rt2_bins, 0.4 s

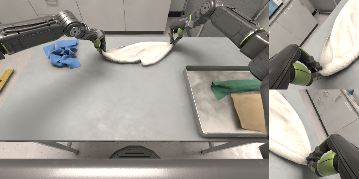R 674 -203 874, 2 1 -100, 72 70 2, 0, tips 17 37 124, 25 47 125, 6 47 124, -10 43 56, -22 42 51. L 611 166 873, 2 -2 -100, -92 38 -3, 0, tips 15 -35 126, 27 -49 125, 6 -50 127, -10 -43 56, -22 -41 51. Base. Head 0 58. Camera 93 0 1325, 53 0 -85, 0 -100 0

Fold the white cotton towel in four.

0 123 129 139 128 128 124 255 128 128 128 128 128 128 128 128 128 128 128 128 128 128 128 124 130 139 128 128 130 255 128 128 128 128 128 128 128 128 128 128 128 128 128 128 128 128 128 128 128 128
